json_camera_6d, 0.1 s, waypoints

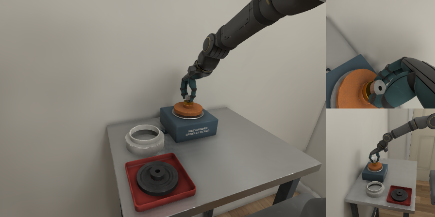R 94 -41 683, -1 92 39, -46 -35 82, 23, tips 10 22 104, 18 56 105, 3 58 105. Base. Camera 374, 2 -91 -41
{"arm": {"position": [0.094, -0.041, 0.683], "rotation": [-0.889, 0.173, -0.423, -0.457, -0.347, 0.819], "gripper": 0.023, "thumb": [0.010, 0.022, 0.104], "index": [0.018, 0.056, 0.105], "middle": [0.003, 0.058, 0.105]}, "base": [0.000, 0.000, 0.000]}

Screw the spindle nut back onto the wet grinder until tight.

{"arm": {"position": [0.094, -0.043, 0.683], "rotation": [-0.959, -0.132, 0.251, 0.283, -0.382, 0.880], "gripper": 0.008, "thumb": [0.014, 0.037, 0.100], "index": [0.018, 0.048, 0.103], "middle": [0.003, 0.053, 0.103]}, "base": [0.000, 0.000, 0.000]}
